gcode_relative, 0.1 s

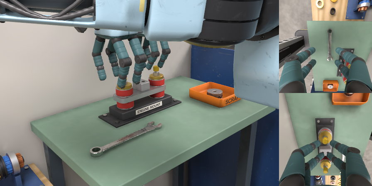R 492 -43 137, 0 0 -100, -100 0 0, 22, tips 18 -19 131, 19 19 131, -19 11 131, -19 -11 131. L 353 169 175, 0 0 -100, 100 0 0, 50, tips 19 33 131, 19 -33 131, -19 -33 131, -19 33 131. Base. Camera -119 495 346, 73 -59 -35, -64 -77 -4

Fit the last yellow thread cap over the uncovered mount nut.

T1 G91 G1 X0.0 Y0.0 Z0.0 A0.0 B0.0 C0.0 S21.1
T1 M100 (thumb) 0.0 -1.2 0.0
T2 G91 G1 X0.0 Y0.0 Z0.0 A0.0 B0.0 C0.0 S49.8
